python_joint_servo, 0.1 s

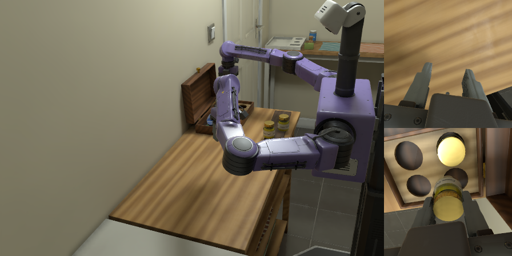R joints 103 51 78 45 -43 -116 -55, 597 -521 926, 0 1 -100, 100 -5 -1, 43. L joints 95 36 104 109 -46 -119 76, 464 72 972, 13 -10 -99, -61 -80 0, 49. Torso joints 648. Base. Camera 103 1284 1642, 33 -83 -45, -94 -34 -7
right.servo_j([1.802, 0.891, 1.356, 0.780, -0.758, -2.033, -0.959])
right.gripper.move(0.043)
left.servo_j([1.650, 0.637, 1.811, 1.902, -0.812, -2.078, 1.327])
left.gripper.move(0.049)
torso.move(0.648)
base.move(0.000, 0.000, 0.000)

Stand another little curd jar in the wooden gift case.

right.servo_j([1.751, 0.809, 1.355, 0.646, -0.777, -1.977, -1.041])
right.gripper.move(0.034)
left.servo_j([1.650, 0.637, 1.811, 1.903, -0.810, -2.078, 1.328])
